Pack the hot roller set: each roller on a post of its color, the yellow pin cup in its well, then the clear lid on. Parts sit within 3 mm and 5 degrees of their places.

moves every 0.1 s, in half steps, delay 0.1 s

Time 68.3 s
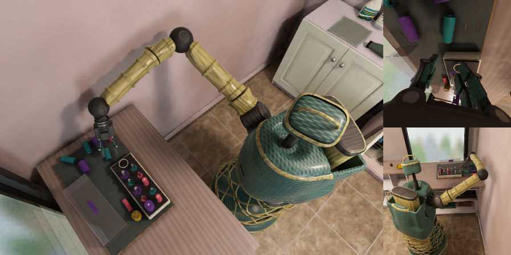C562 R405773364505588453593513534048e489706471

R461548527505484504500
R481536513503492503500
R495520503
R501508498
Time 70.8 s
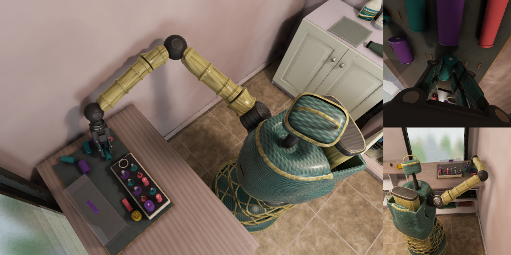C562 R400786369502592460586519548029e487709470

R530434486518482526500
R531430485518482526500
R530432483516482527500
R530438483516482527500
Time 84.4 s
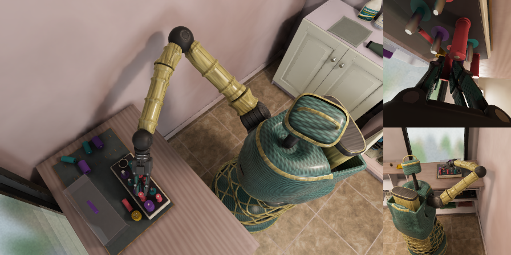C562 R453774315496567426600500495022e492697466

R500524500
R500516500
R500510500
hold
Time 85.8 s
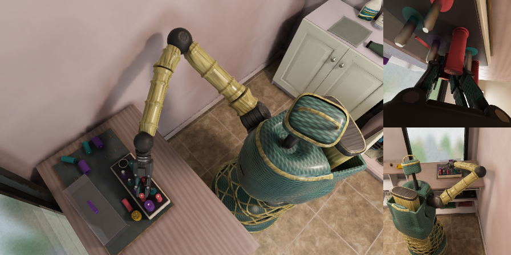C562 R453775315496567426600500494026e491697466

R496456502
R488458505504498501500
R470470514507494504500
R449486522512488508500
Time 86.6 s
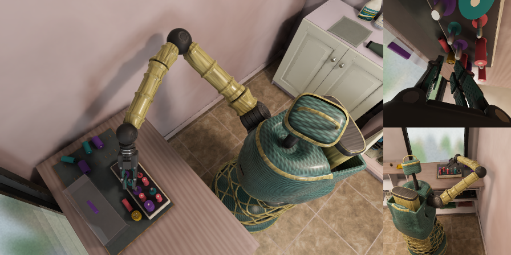C562 R435765324499578438599509509026e489700464

R414502539524482515530
R414502539524482515500
R415502538525482514500
R414502539525482514500
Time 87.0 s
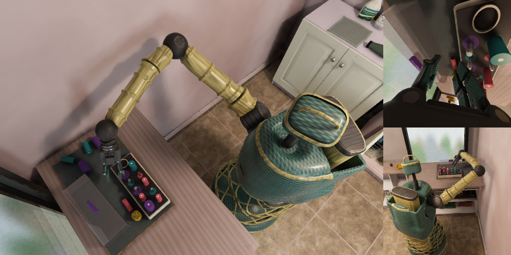C562 R414766333498588453595516527056e484700457

R412502541524482515500
R414504539524480515500
R414510539524480515500
R415522538524482515500
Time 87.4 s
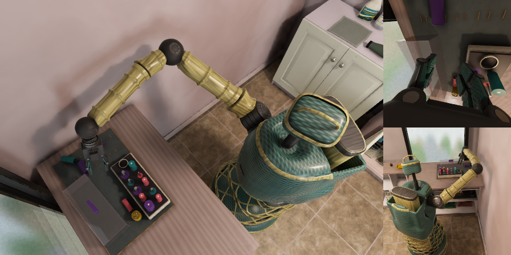C562 R397766341495594467589519542056e480701447

R417536539524482515500
R415546541524482515500
R423552534522484514500
R441552526517488511500
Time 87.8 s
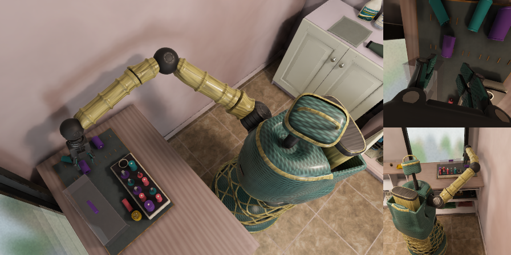C562 R376776351489598483579519559056e474706438

R463544516512492508500
R482532508
R494520500
R501506498500500503500
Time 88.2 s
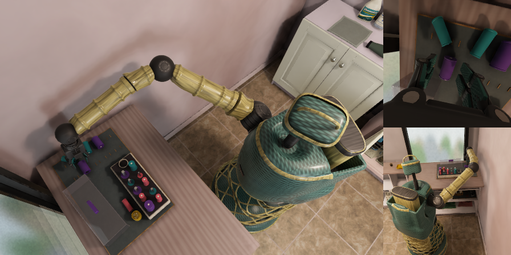C562 R371783353487598488576518562056e471710435

hold
R501498498
hold
R498506499
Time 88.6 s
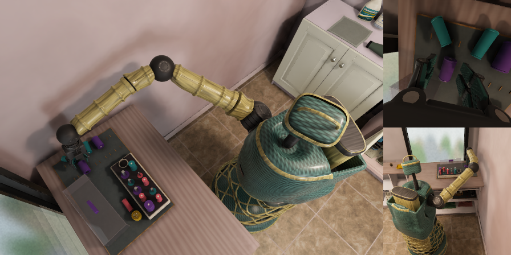C562 R371783353486598488576519562056e472710435

R497514497
R497528497502502501500
R500540497
R501542498
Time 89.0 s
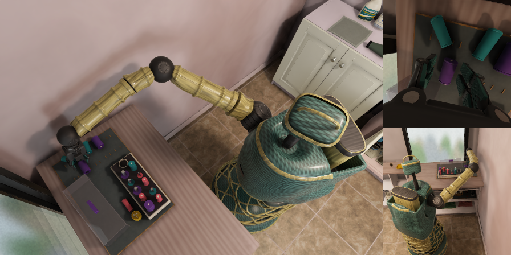C562 R371788353485598489576519562056e470712434

R502534501
R502520501
hold
hold
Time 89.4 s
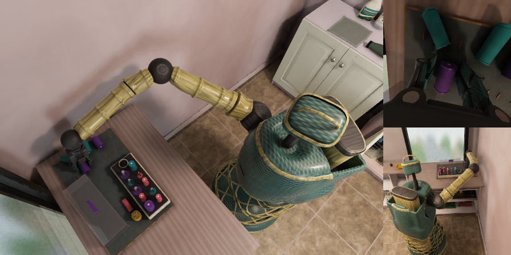C562 R371794353485598489576519562056e470713435

R500500500500500500473
hold
hold
hold
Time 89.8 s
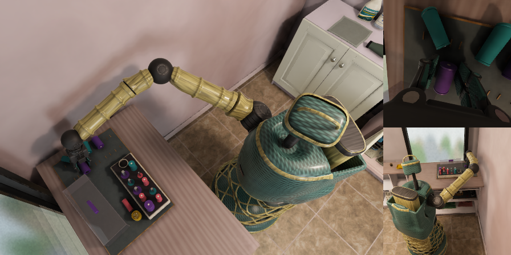C562 R371794353485598489576519562037e470714435

hold
R501500498500500500492
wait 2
R501490498
R501480498
R501462498
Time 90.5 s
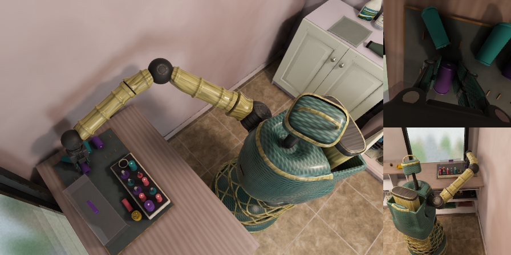C562 R371793353485598489576519562036e470713435

R503450497500498503500
R512438495502494507500
R522432493502490513500
R533428486503486521500
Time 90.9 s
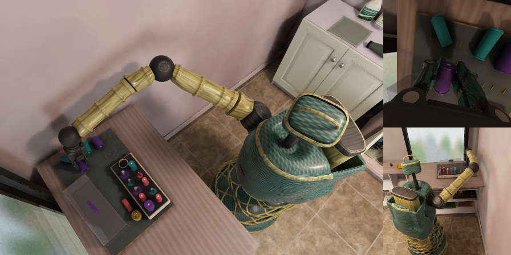C562 R372782352482598489574521564036e474706437

R542428481505482528500
R547432479507480529500
R548440478507480529500
R548454478507480529500e539458531
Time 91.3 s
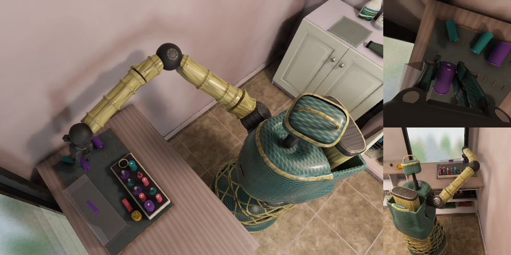C562 R381767348463592488558533574036e483693443

R548468478505480528500
R547484479504478529500
R548492478505478531500
R548496478505480531500
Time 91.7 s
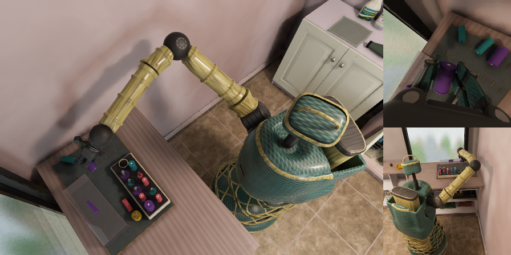C562 R392762344445582484537541584036e491686449

R548498478507480529500
R548498478507480529500
R548498478505480528500
R548498478505478531500
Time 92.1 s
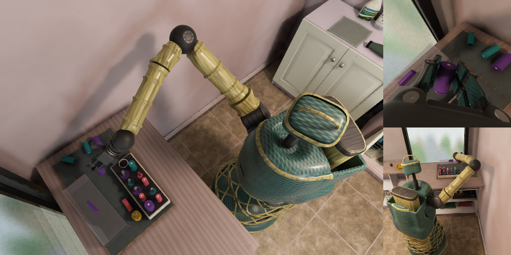C562 R404761338429567477511543590036e496681452

R549498479505478531500
R548498478505480531500
R548498478505480531500
R548498478505480531500
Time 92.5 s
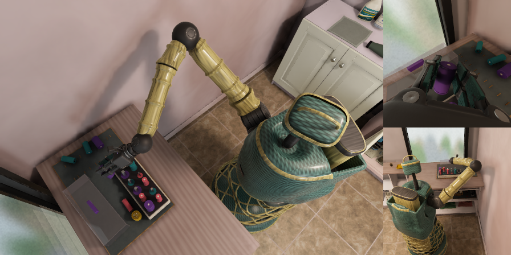C562 R413761335420552468490540591036e497683457

R548498478505480531500
R548498478505478531500
R549498476505478531500
R548498478505480531500
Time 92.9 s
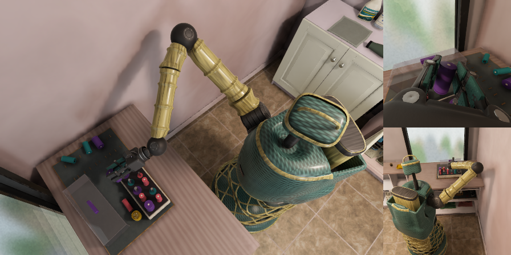C562 R424760330416534457467531589036e494689461

R546498476505480531500
R549498476505478531500
R548498478505478531500
R549500476505480531500
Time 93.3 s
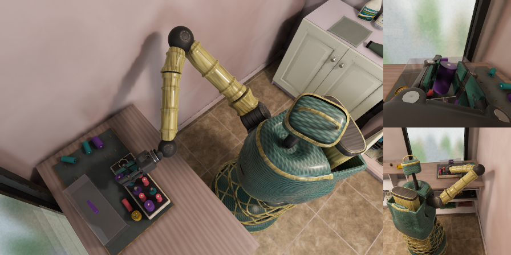C562 R435760325418517445447518583036e491695463

R548500478505480531500
R538506483505482525500
R529510488503488518500
R516514493502494510500
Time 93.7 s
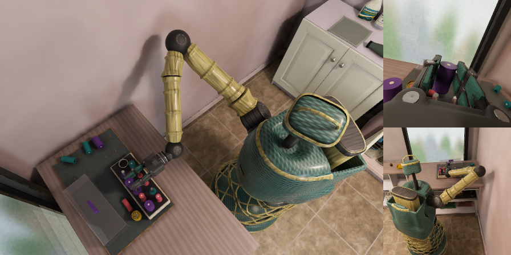C562 R444760321425503434434503575036e488700463

R507512495
R501506498499498502500
hold
hold
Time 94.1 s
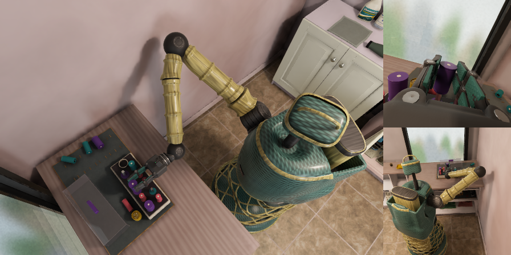C562 R446762320426500433433501574036e486702463

hold
R500502500502500501500
R499506502
R500510500
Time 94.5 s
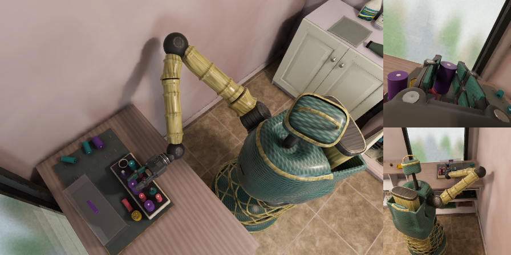C562 R446763321426500433433500574036e486703463

R500516500
R501524498e489508491
R501530498
R501536498
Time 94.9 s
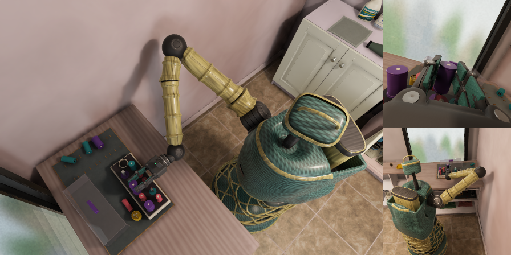C562 R446768320426500432432500574036e484705461

R499538502
R499532502
R500526500
R501516498
